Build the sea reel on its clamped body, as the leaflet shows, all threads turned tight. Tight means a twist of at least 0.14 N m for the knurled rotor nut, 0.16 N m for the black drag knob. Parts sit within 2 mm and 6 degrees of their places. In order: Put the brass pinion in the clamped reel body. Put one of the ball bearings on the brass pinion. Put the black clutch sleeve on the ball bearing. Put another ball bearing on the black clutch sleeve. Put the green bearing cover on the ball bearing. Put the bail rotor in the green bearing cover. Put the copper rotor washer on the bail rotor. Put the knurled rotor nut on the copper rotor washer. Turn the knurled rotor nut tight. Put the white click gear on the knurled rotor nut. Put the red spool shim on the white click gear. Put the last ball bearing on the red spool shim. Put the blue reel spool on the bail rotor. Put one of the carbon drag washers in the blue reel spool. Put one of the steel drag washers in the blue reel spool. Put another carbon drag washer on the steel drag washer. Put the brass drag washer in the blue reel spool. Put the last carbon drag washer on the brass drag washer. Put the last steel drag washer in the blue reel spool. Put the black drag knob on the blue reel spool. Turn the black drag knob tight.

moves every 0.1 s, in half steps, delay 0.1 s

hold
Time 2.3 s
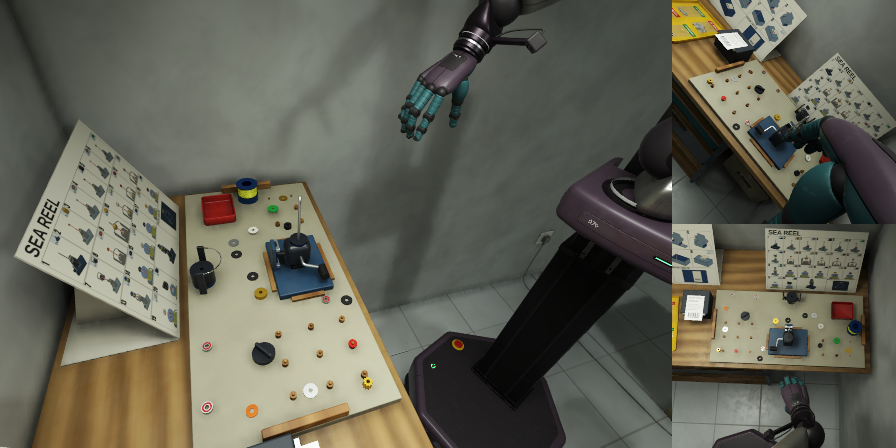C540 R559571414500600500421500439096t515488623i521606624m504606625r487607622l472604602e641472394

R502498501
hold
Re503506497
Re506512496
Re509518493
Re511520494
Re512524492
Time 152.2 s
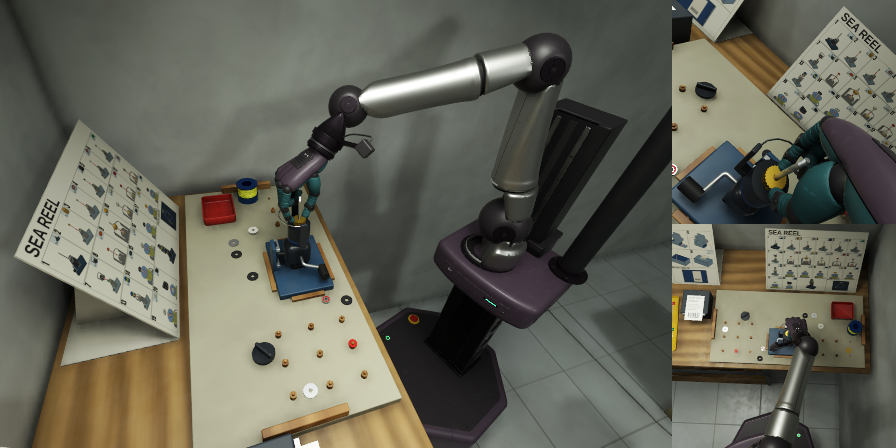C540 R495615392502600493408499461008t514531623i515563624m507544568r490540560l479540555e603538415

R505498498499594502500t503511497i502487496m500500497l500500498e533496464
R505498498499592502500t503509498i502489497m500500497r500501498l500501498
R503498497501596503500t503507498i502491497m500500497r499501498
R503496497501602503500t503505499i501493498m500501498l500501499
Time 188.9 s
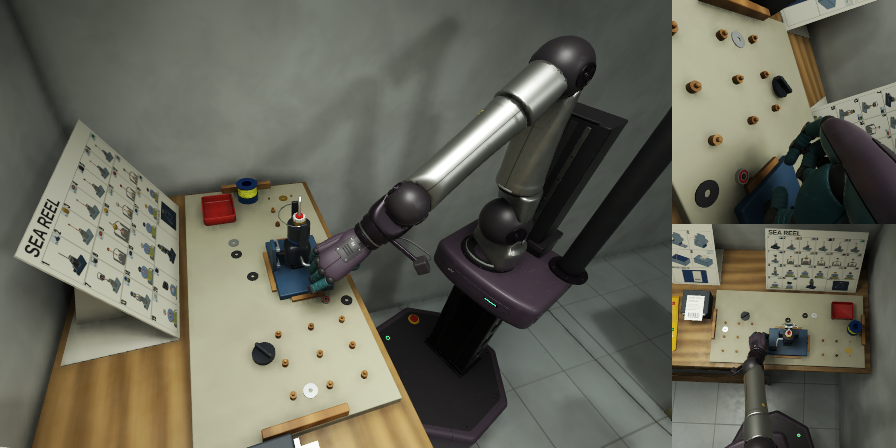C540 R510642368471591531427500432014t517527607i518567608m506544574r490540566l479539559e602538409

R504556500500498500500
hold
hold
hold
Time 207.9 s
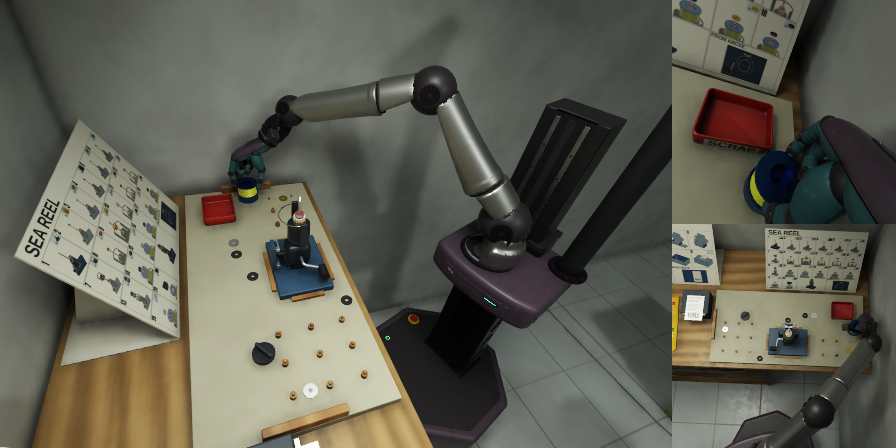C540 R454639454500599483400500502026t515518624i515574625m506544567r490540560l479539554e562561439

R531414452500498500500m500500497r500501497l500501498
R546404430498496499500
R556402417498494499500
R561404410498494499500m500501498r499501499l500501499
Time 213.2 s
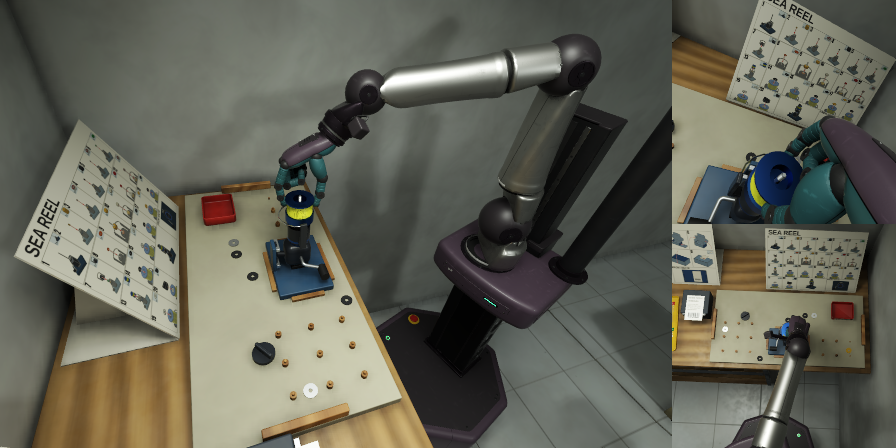C540 R495605391501598482401500490032t514514624i515577625m506545563r490543556l478542551e608537412

Rt501495500i501507500m500498508r500498507l501498506
Rm500500506r500499504
Rm500501504r500500504l500500503
Rr500500502l500500502
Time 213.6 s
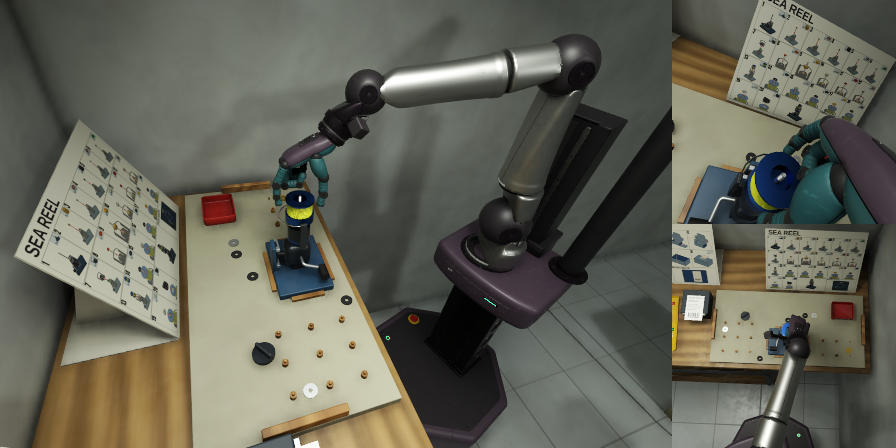C540 R495605391501598482401500490044t515506624i515588625m506543572r490541562l479539557e608537412

Rr500500502l500500502
Rm500500501r500500502l501499502
Rr500500502
Rr500499501
Rr500499501
hold
R502496501
R502484501
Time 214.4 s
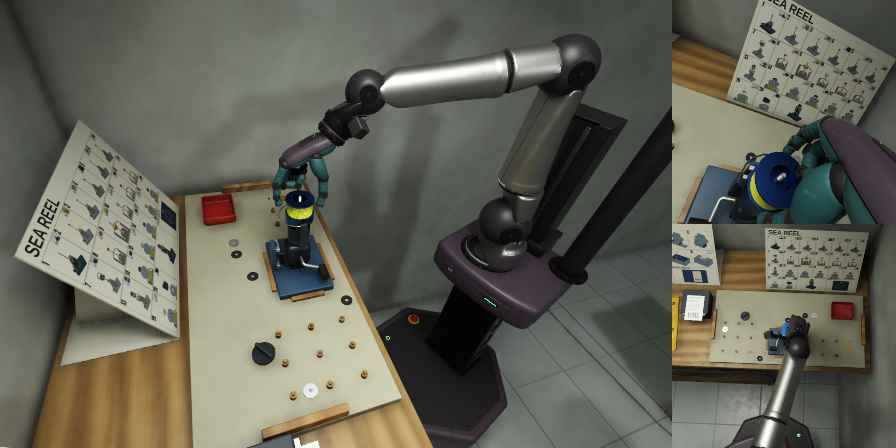C540 R495605391501598482401500490045t515506624i515588625m506544574r490540566l479539559e608537412

R502468501
R501456503
R501454503
R499464502
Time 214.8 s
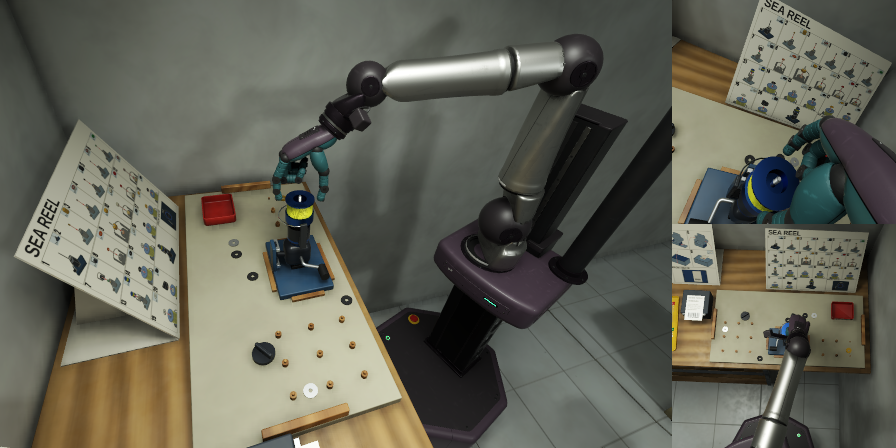C540 R495599391501598482401499490045t515506624i515588625m506544574r490540566l479539559e609537412

hold
hold
hold
hold
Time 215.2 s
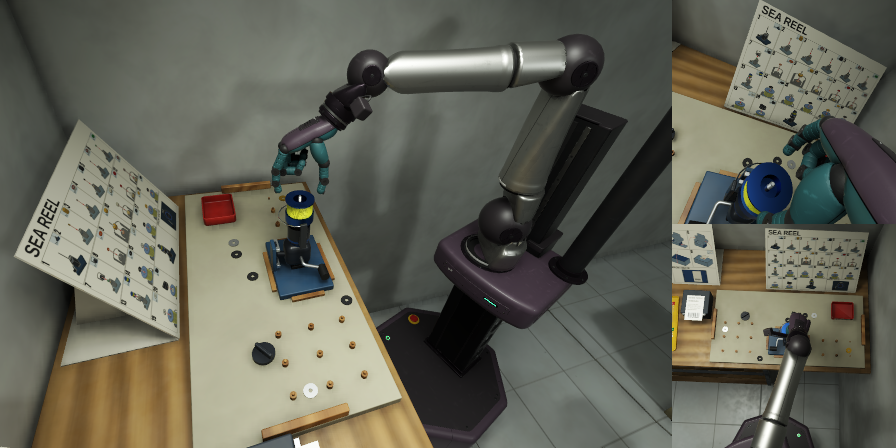C540 R495597391501598482401500490045t515506624i515588625m506544574r490540566l479539559e609537412

hold
Rt500498500i500502500
Rt499492500i499508500
Rt500486500i500512500
Rt500484499i500514499
Ri500510498
hold
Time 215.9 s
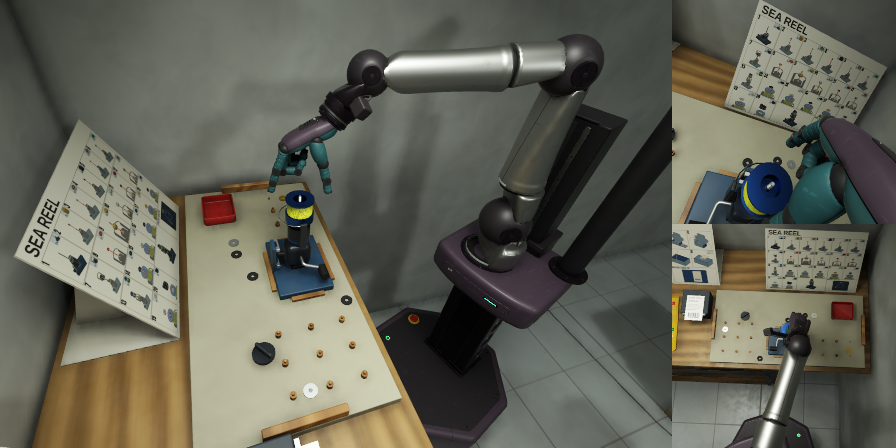C540 R495597391501598482401500490069t515489624i515604624m506544574r490540566l479539559e609537412

hold
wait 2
R495484502500494500500t500506501i500497501
R483470504502488501500t500515501i500488501
R465470508502476501500t500515499i500488501
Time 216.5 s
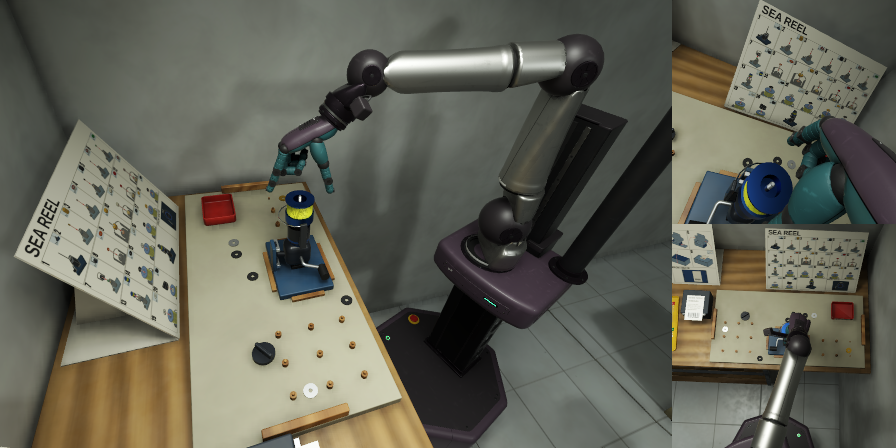C540 R494596391502598482401500488067t515491624i515602625m506544574r490540566l479539559e608537412

R449480510502466501500t500512495i500489497e432510521
R435498511502458501500t500511489i500490489
R428510513502454501500t501511484i501488482
R428520515504452501500t501511487i501490485
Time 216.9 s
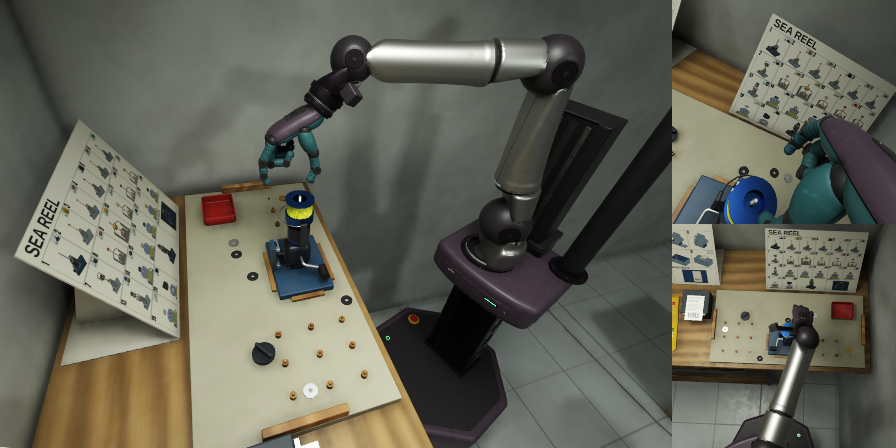C540 R487593393505599484404500471039t515510617i515584619m506544574r490540566l479539559e596539416

R428526515503452503500t501512492i501491492
R428532515503452503500t499502499i499501501
R428538513501452503500t500504499i501496499m500500499r500500499l500500499
R427546512501452503500i500495500m499500500r499500500l500501500
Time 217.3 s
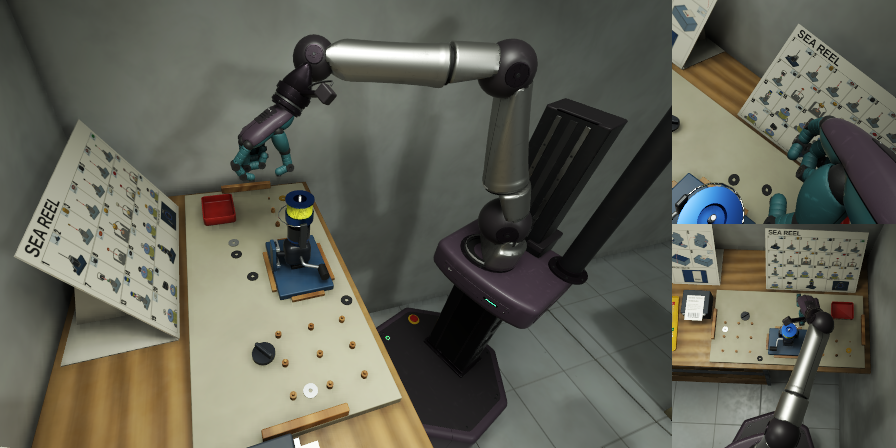C540 R475597395508599488415500448025t516520607i516576609m506544574r490540566l479539559e579545421

R428556513501452503500t501503499i501498498r499500500l500500501
R431572512503454503500i500497500m500500501r500500501l500500501
R435590511503456503500t500501500
R451610509501466503500t500499500i501496500m501500499r500500499l500500499
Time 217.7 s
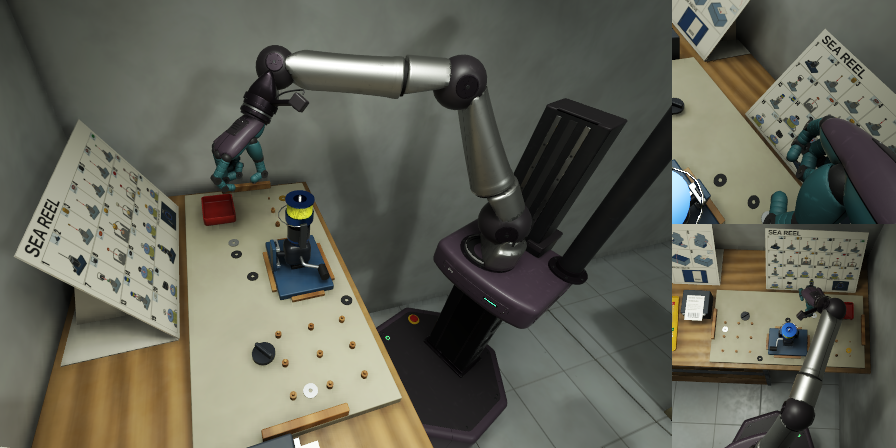C540 R464606397509599491431500428020t517523606i517572608m506544574r490540566l479539560e562556426

R467624507501476503500t500501500i500499500m500500499r500500499l501500500
R483632504t500502499i500497499l500500499
R495634502t500501500i500501500m500500501l501500500
R500626500r500500501
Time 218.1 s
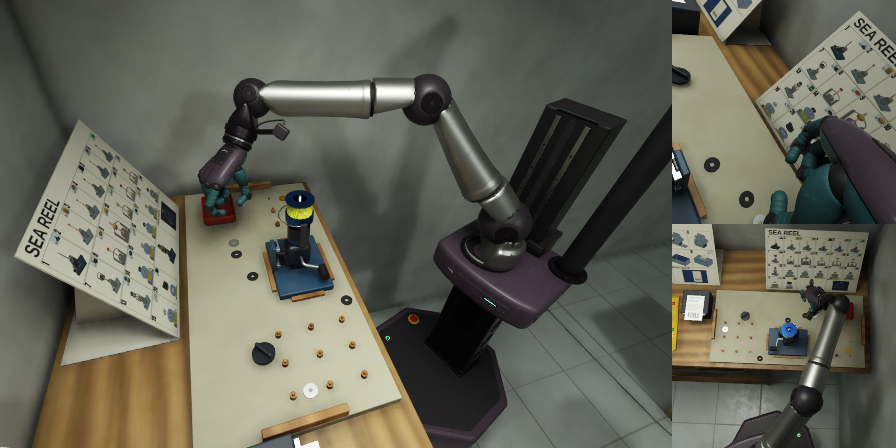C540 R459623398510599493441500420018t517523606i517569607m506544574r490540566l479539559e555563428

R503612499500500500500
R503586499
R503562499
R502546501
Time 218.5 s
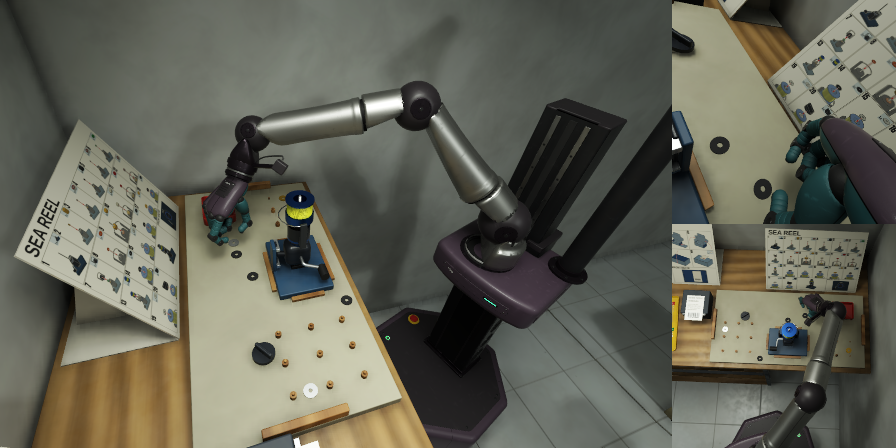C540 R458641397510599493441500419018t517524606i517570608m506544575r490540566l479539559e552567430

R502540501
R502532501
R503526499
R504516500
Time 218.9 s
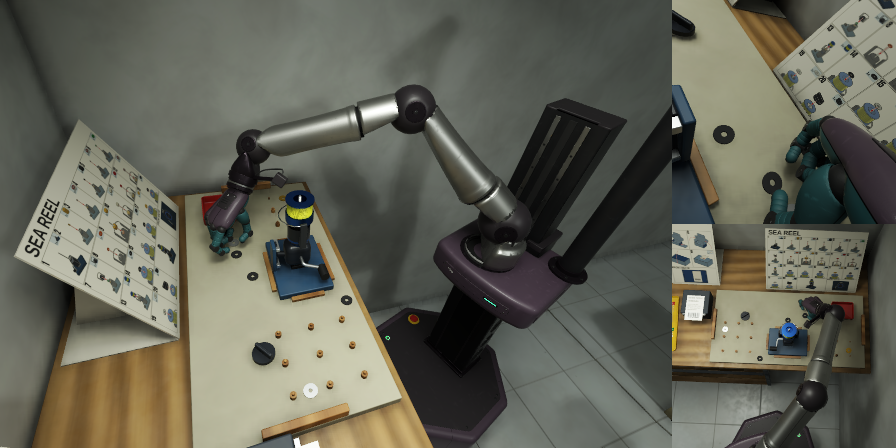C540 R458648398510599493441500419018t517524606i517570608m506544575r490540566l479539559e550569431

hold
hold
hold
hold
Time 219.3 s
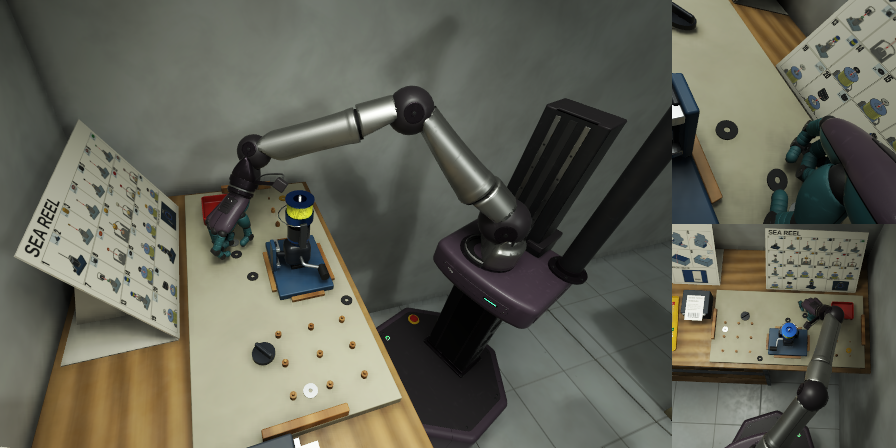C540 R458650397510599493441500419018t517524606i517570608m506544575r490540566l479539559e550570431

hold
hold
R503498499
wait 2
R503506497
R503514497
R503518497
R503516499t501505500i500495500
R502510501
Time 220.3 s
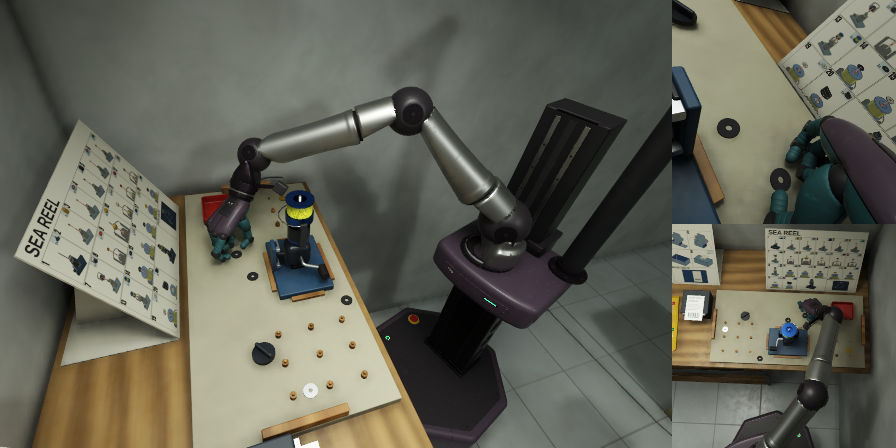C540 R458652397510599493441500419018t517524606i517570608m506544575r490540566l479539559e549570431

R502506501i500495500
Ri500495500
Rt500501500i501495500
Rt500502500i501495500
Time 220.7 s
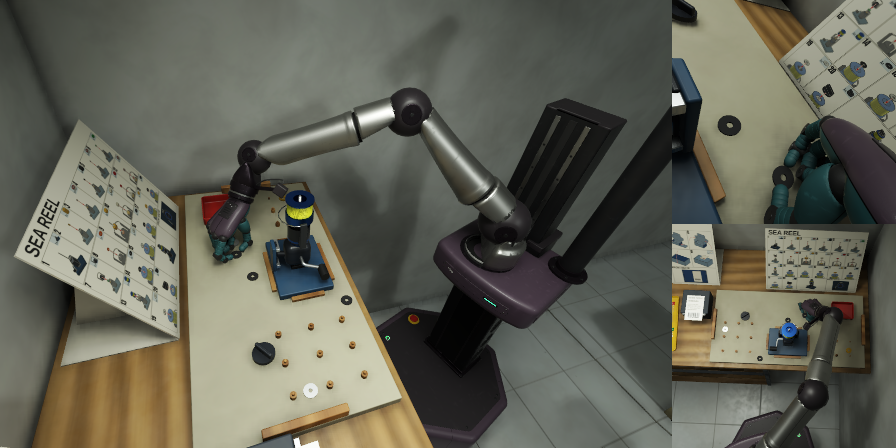C540 R458654397510599493441500419010t518529606i518563608m506544575r490540566l479539559e549571431

Rt499499500i500499500
Rt500502499i500498499m500500498r500500498l500500499
Ri500498498m500500497r500500497l500500497
Rt501504499i501496499m500500497
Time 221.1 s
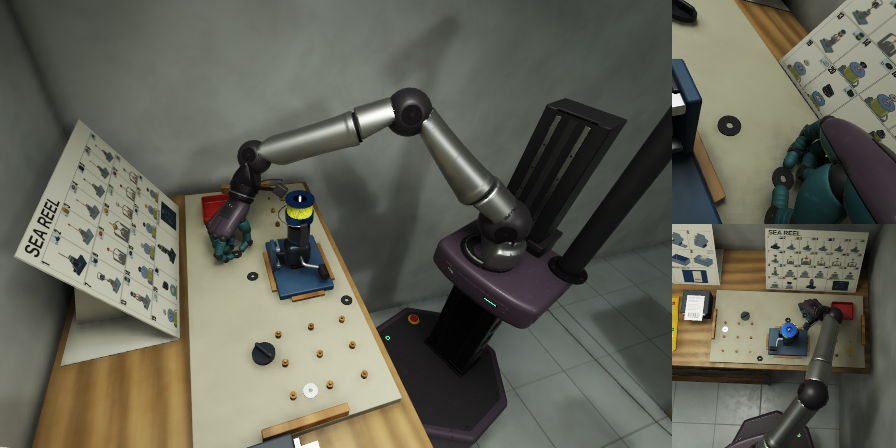C540 R458653397510599493441500419010t517529606i518563608m506544573r490540565l479539558e549571431

Rm500500497r500500497
Rm500500497r500500497l500500498
R504496500i500495498m500500497l500501498
R504488500t500503498m500500497r500500497l501501498
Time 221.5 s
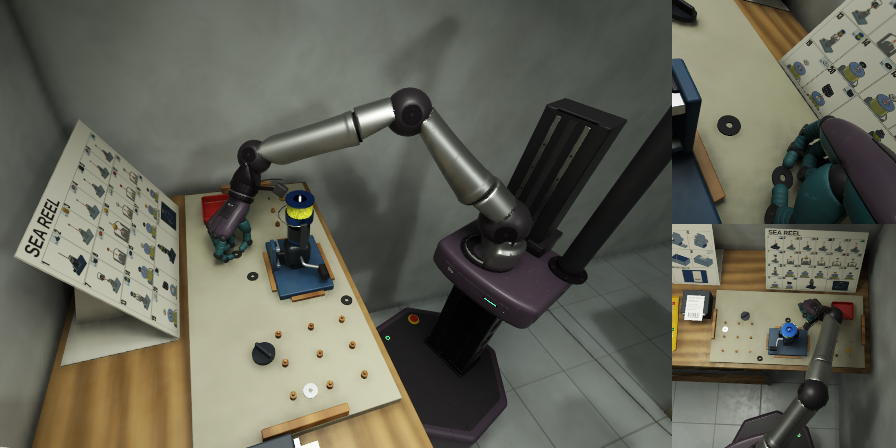C540 R458653397510599493441500419009t518529607i518563608m506544570r490540562l479539556e549571431

R504468500
R503442499m500500497r500501498l500501498
R504408500
R507384498
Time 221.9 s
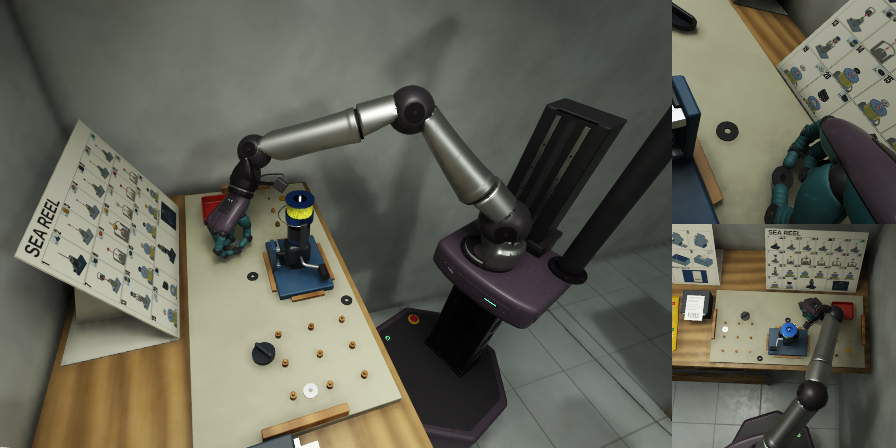C540 R458649397510599493441500419009t518529607i518563608m507544566r490540559l479541553e550570431

R520370497500506500500r500501499
R534366494500510500500
R553368491500516500500
R567372487500520500500
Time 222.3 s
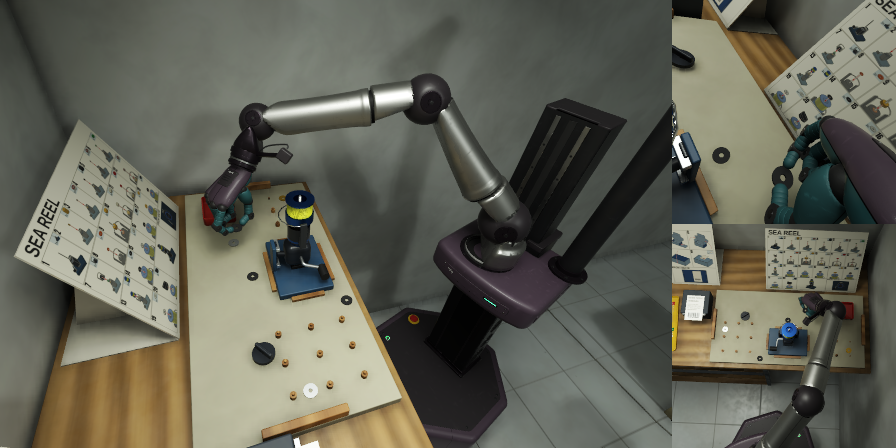C540 R462627397509599493438500422009t518529607i518563608m507544565r490541558l479541553e559560428

R580380486500524500500
R590386483500528500500
R597392482500530500500
R603398482500532500500
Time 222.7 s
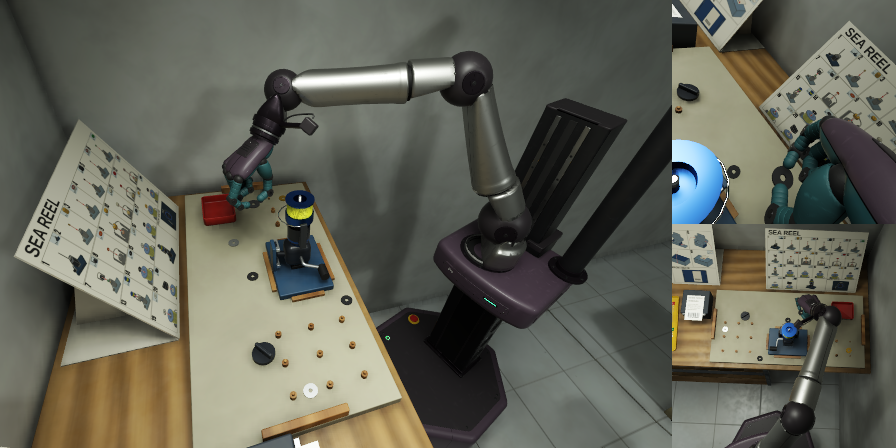C540 R475609394508599491427500431009t518529607i518563608m507544565r490541558l479541553e576547424

R610412481498536499500
R612430481498536499500
R593472482501530498500
R566508489501520498500
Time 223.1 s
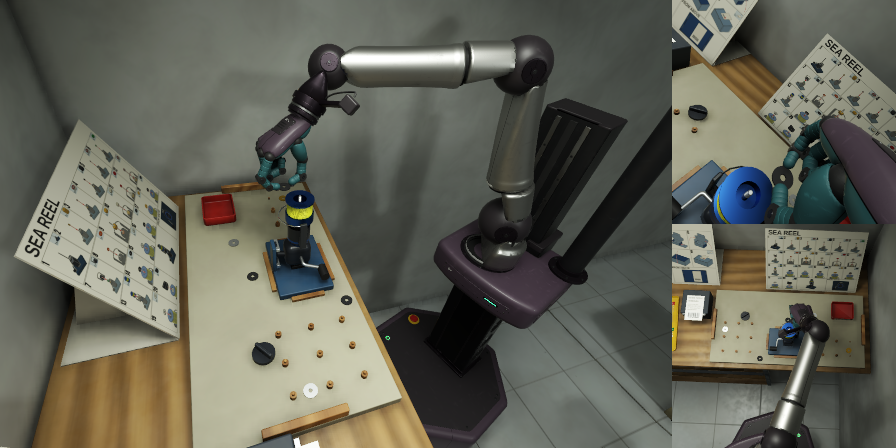C540 R491597391506599489416499446009t518529607i518563608m507544565r490541558l479541553e597539417

R536524495501512498500
hold
hold
hold
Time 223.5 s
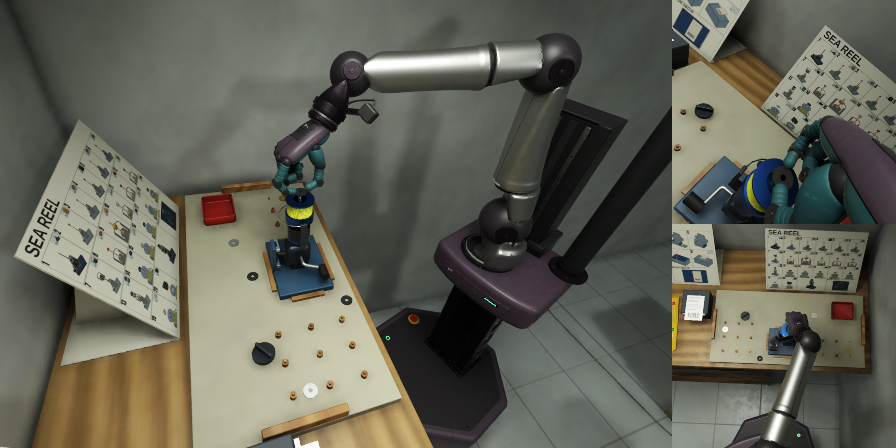C540 R495600390506599489413500450009t518529607i518563608m507544565r490541558l479541553e602538416

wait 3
R502500501
hold
hold
R501504503
R499508504
R499510504
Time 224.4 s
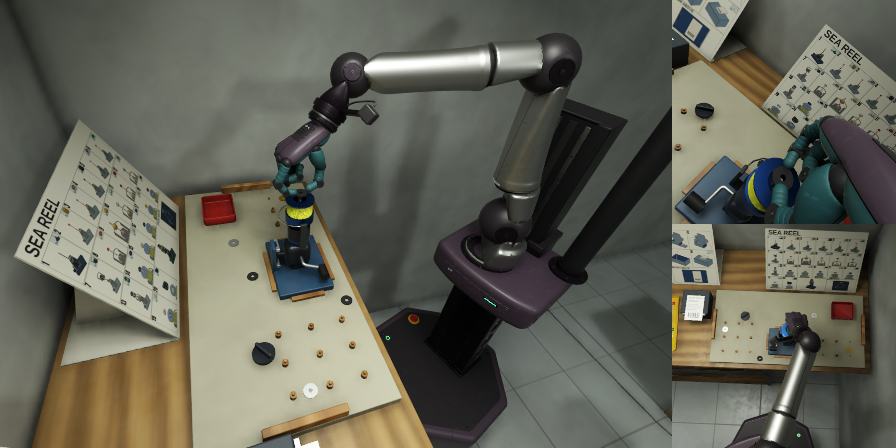C540 R495601390506599490413500450009t518529607i518563608m507544565r490541558l479541553e602538416

R499510502
R501508503
R502508501
R502506501
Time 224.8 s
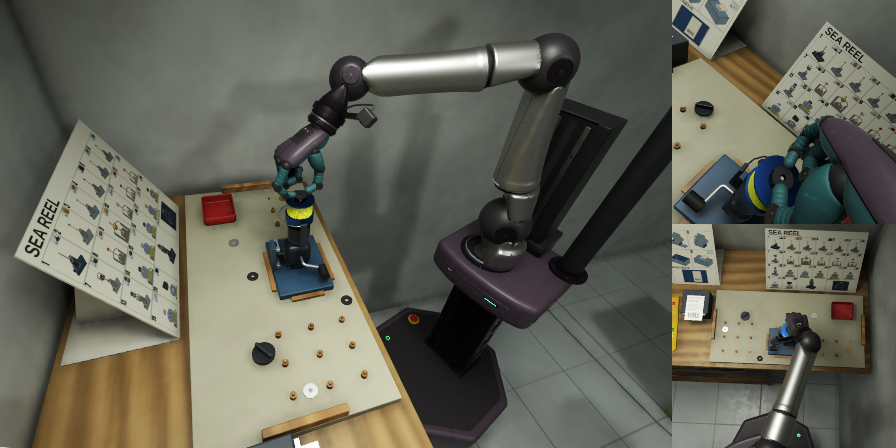C540 R495603391506599489413500450009t518529607i518563608m507544565r490541558l479541553e601538416

hold
hold
hold
R502502501
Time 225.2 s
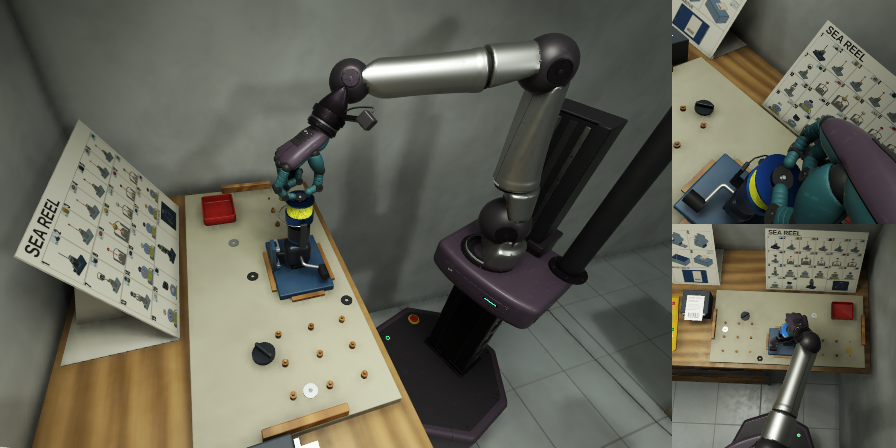C540 R495603391506599489413500450009t518529607i518563608m507544565r490541558l479541553e601538416

R502504501t499502499i501496498
Rt500501500i500499500
Rt500499500i500501500
Rt500496501i499504500
R501500503t500494501i500506500
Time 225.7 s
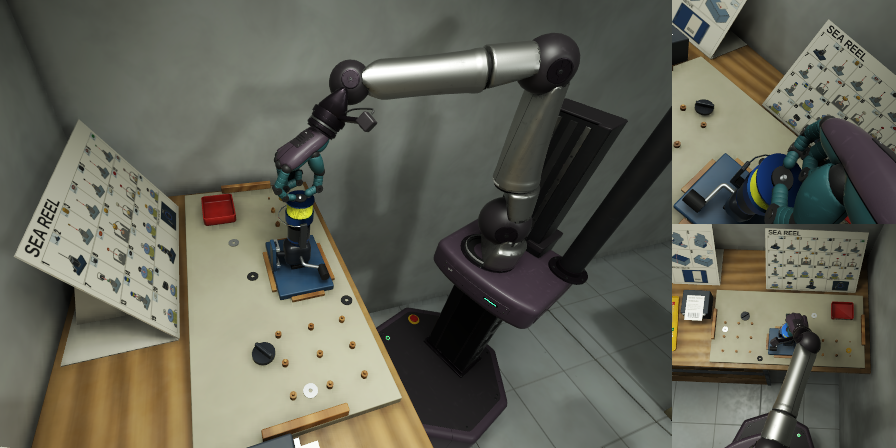C540 R495604391506599489413500450010t518529607i518563609m507544565r490541558l479541553e601538416

Rt499496500i499506500m500500504r500499503l500500502
Rm500500506r500498503l500500503
R502500501t499500498i500501499m500500506r500499506l500499503
Rt500501499m500500505l500500503
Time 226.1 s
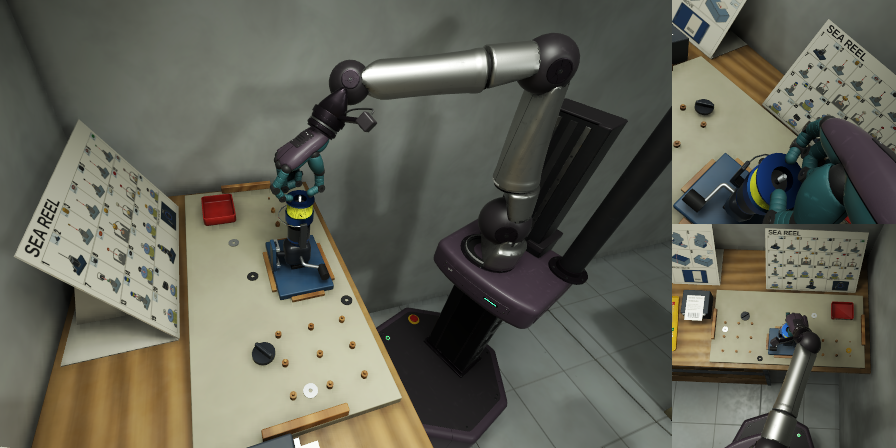C540 R495604391506599489413500450018t517524607i517570609m507543570r490540561l478541555e601538416

Rl500500502
Rr500500502l500500502
hold
hold
R492482505500502500500t500499500i500501500l501499502
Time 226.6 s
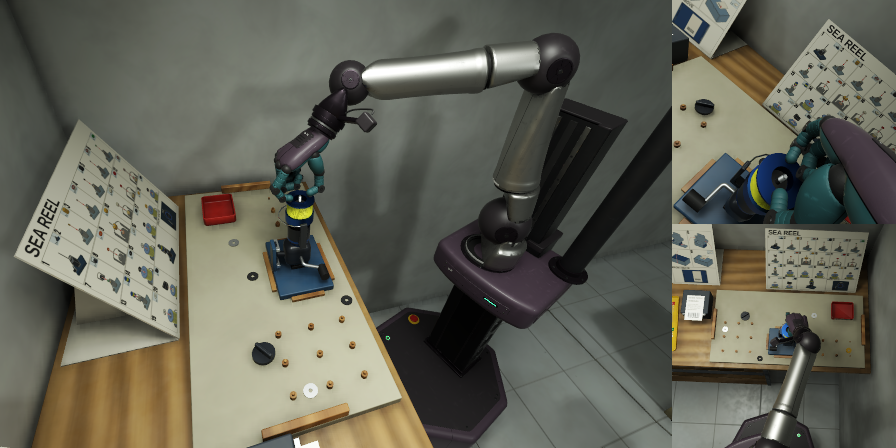C540 R495604391506599489413500450016t517525606i517569608m507543574r490540566l478540558e601538416

R479468511502506501500
R445472526503518503500l500499501
R410490538505530504500
R385516548505538504500m500500501
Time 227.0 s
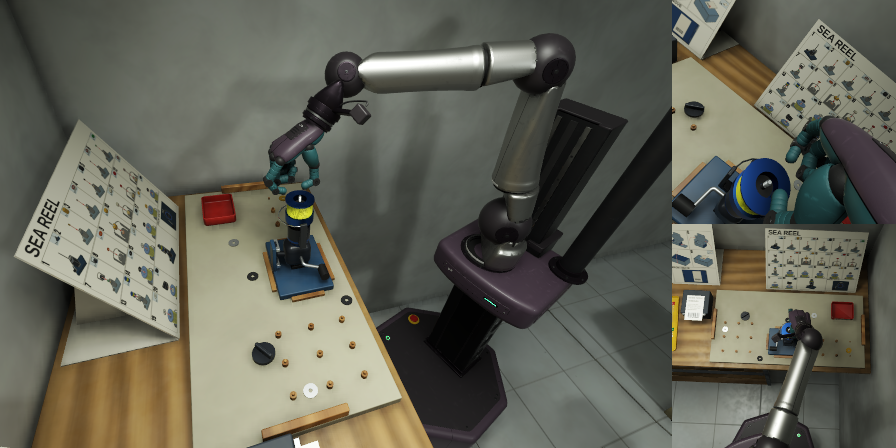C540 R488601394505599490410500457018t517524606i517570608m507543574r490540566l478539560e597539417

R375536552507540503500
R375554552507540503500l501500500
R378566549507540503500
R388584545507536503500
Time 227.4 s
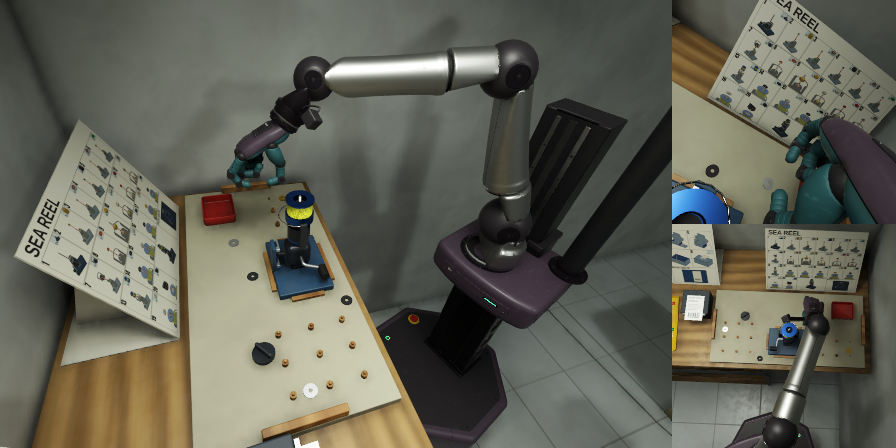C540 R469607401502600493403501477018t517524606i517570608m506543575r490540566l479539560e581544417

R401600539507532503500
R428618530506524502500
R453632521503516503500
R477642510501510503500
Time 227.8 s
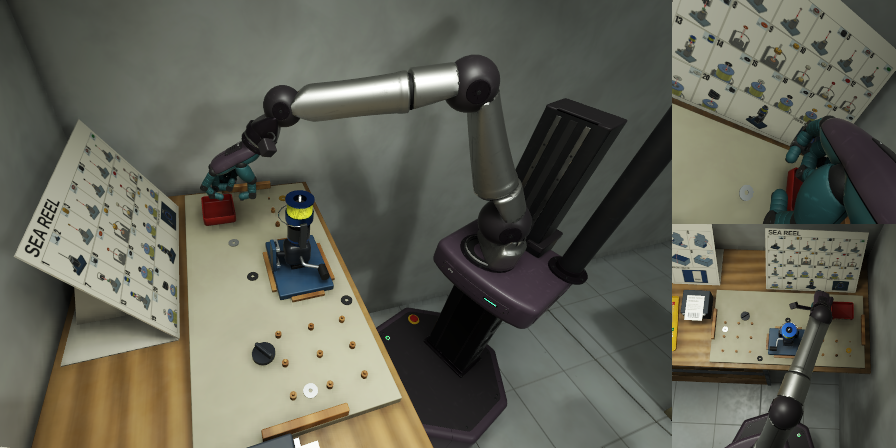C540 R455624406501600496400501491018t517524606i517570608m506543575r490540566l479539560e568551415

R491646507
R499634502
R502612501
R503574499
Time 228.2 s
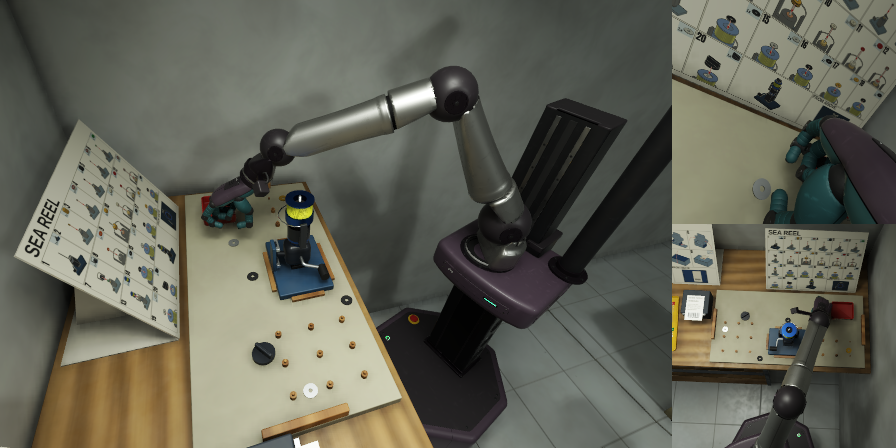C540 R454643407500600496400500493018t517524606i517570608m506543575r490540566l479539560e563555416

hold
hold
hold
hold
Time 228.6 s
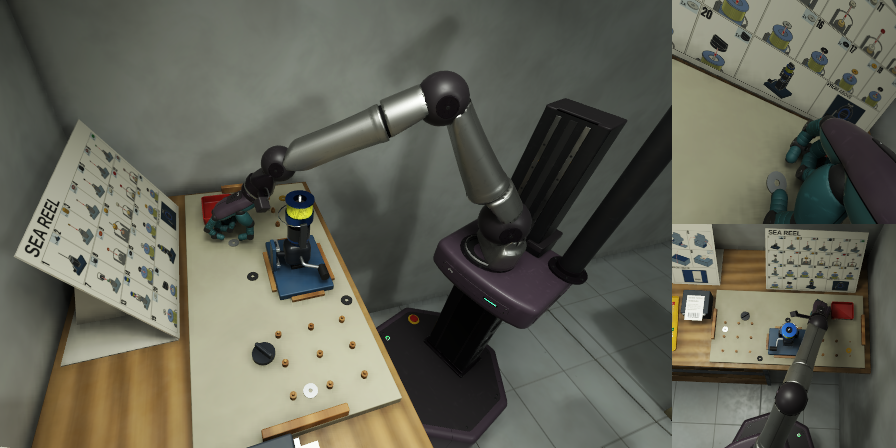C540 R454650407500600496400500493018t517524606i517570608m506543575r490540566l479539560e559557416

R502500501
hold
R504506501
R506514502502500501500
R507518503
R506516502t500505500i500495500
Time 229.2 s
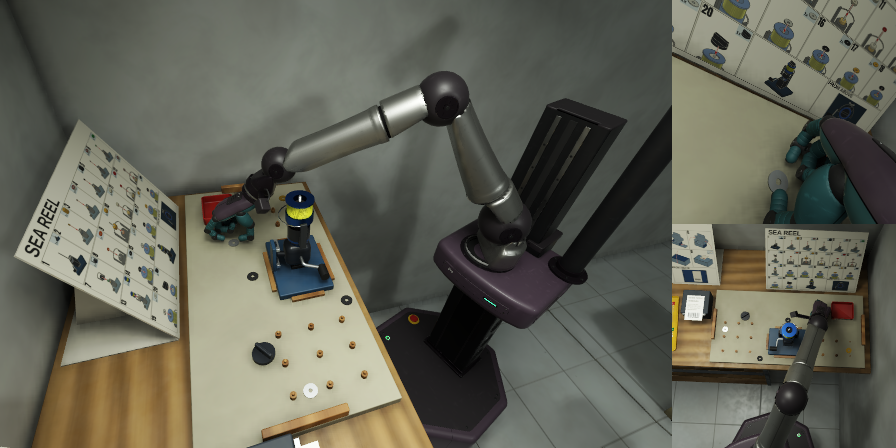C540 R454652407500600496400500493018t517524606i517570608m506543575r490540566l479539560e559558416

R504512501
Ri500495500
Ri501495500
hold
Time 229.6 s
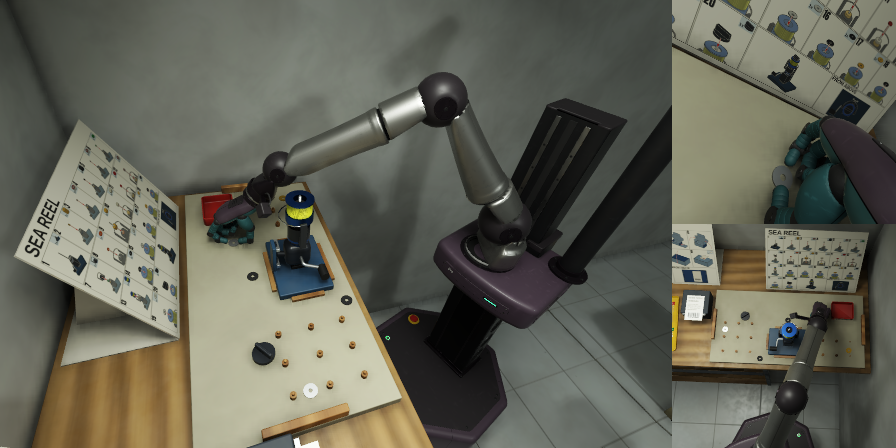C540 R454654407500600497400500493011t517529606i517565607m507543575r490540566l479539560e559558416

Rt500501500i500495500
Rt500499499i500499499m500500499
Rt500501499i500498499m500500497r500500498l500500498
Rt501503499i501496499r500500497l500500497
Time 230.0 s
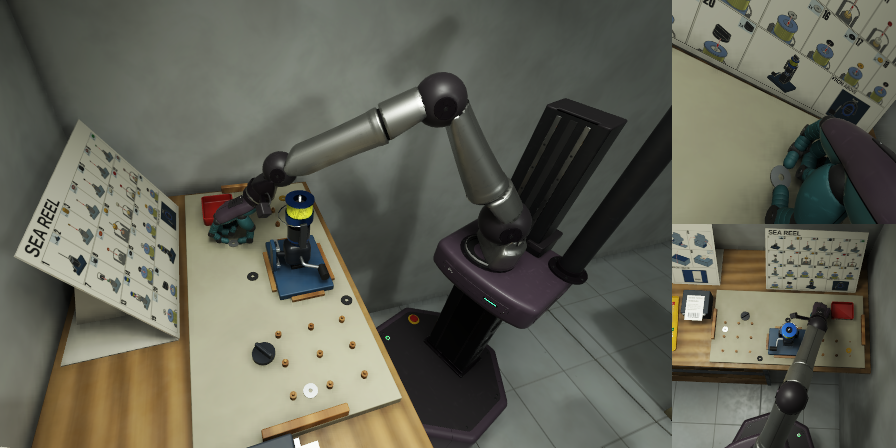C540 R454654408500600497400499493010t517528606i518562607m507543574r490540566l479539560e558558416

Rm500500497
Rm500500497r500500497l501500497
Rm500500497r500500497
R503498499t500502499m500500497l500501498
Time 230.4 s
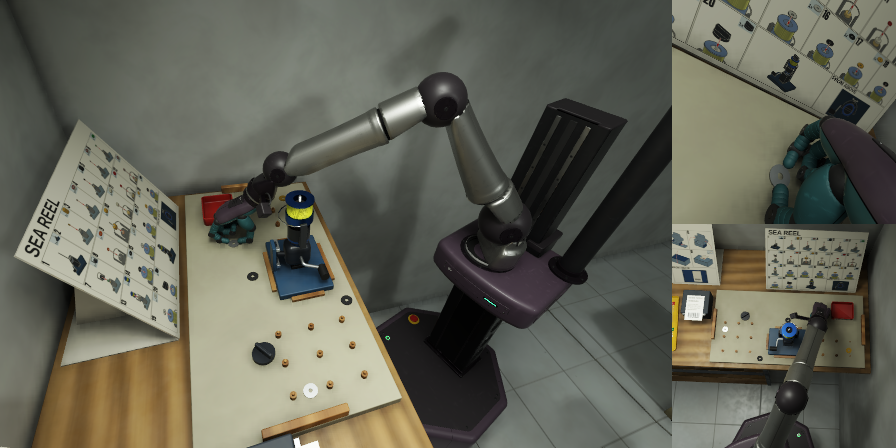C540 R454654408500600497400499493009t518529607i518563608m507544570r491540562l479539556e559558416

R503488499m500500497r500501498l500501498
R503464499
R502434501
R502398501m500501499r499501499l500501499
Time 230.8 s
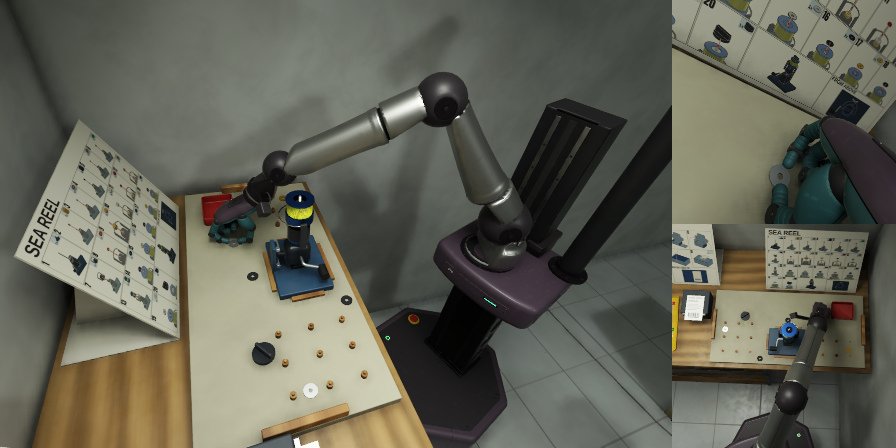C540 R455652407500600497400500493009t518529607i518563608m507544567r491540560l479540554e559557416

R503372499
R508356497
R517352494
R539358487
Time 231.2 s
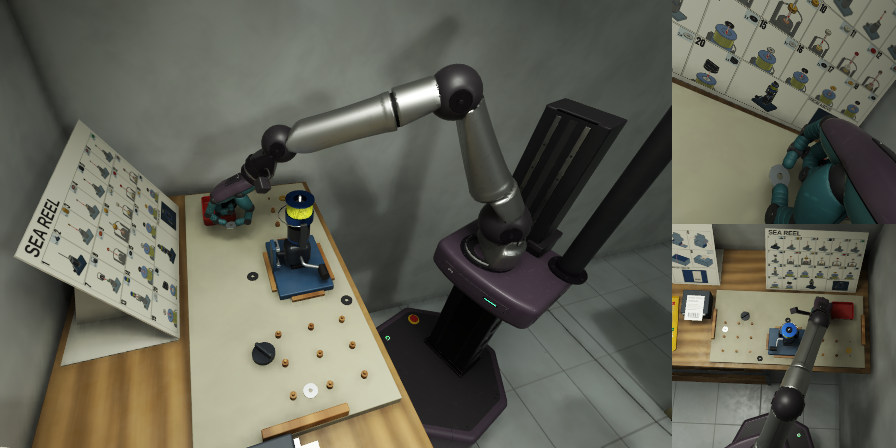C540 R455636407500600497400499493009t518529607i518563608m507544566r490541559l478541553e565553415

R560366478500498500500
R583380468
R601394462501496498500
R614410456
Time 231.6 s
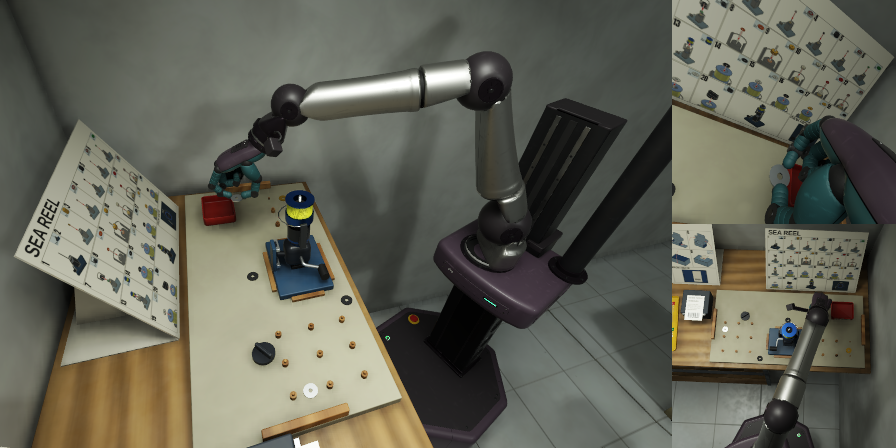C540 R464613404499600497400499493009t518529607i518563608m507544566r490541559l478541553e580544412

R621420455
R628434451498496499500
R628450451
R608480460
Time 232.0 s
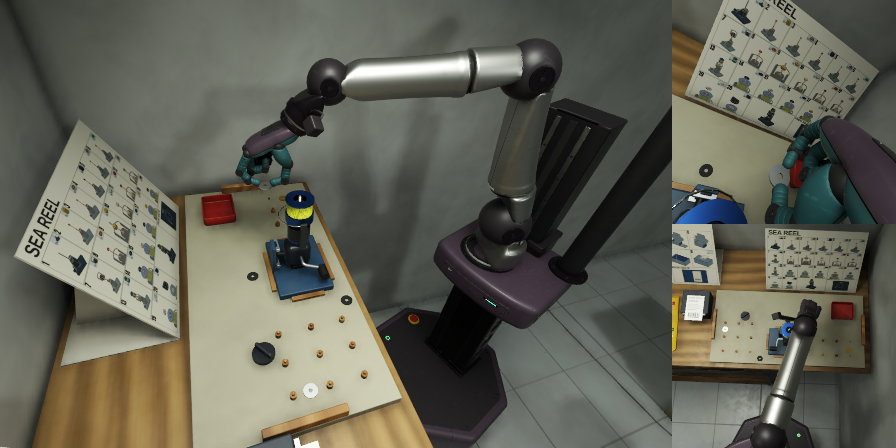C540 R479602398500600497400500491009t518529607i518563608m507544566r490541559l478541553e594539411

R583508470
R550518483501498498500
R524516492
hold
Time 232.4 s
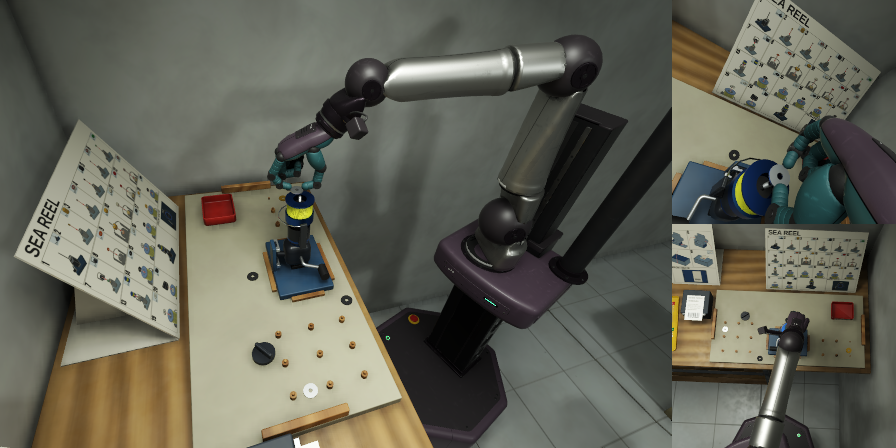C540 R494601392500600497401500490009t518529607i518563608m507544566r490541559l478541553e608537411

hold
R502500501
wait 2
R501502503
R500504504
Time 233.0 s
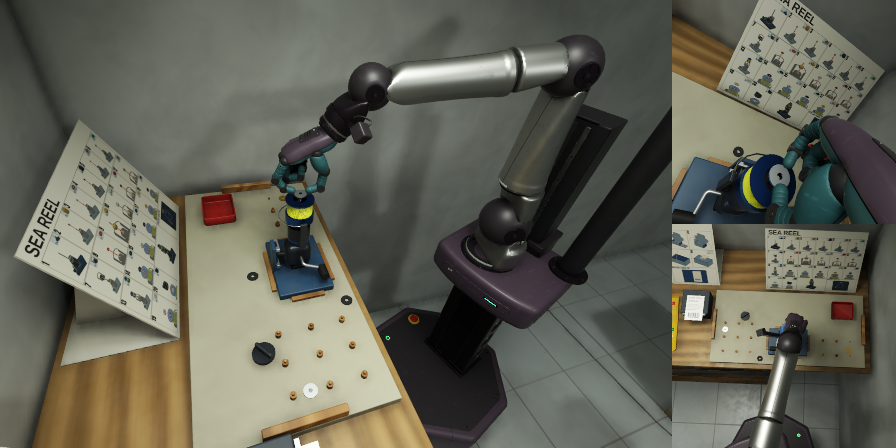C540 R495601392500600497401500489009t518529607i518563608m507544566r490541559l478541553e609537411

R500506504
R499506502
R499508502
R500510500
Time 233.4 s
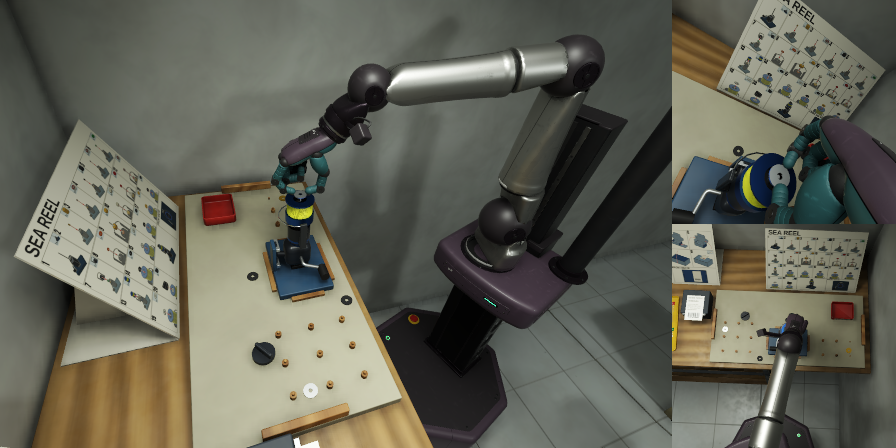C540 R495602392500600497401500489009t518529607i518563608m507544566r490541559l478541553e608537411

hold
hold
hold
hold
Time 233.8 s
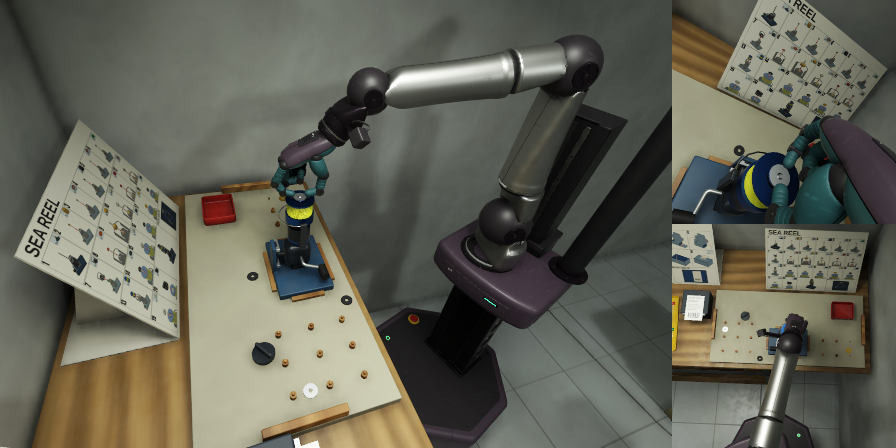C540 R495603392500600497401500489009t518529607i518563608m507544566r490541559l478541553e608537411

R501502503
R501504503t499501499i500497498
Rt500501500i500499500
Rt500499500i500501500
Rt500496501i500503500
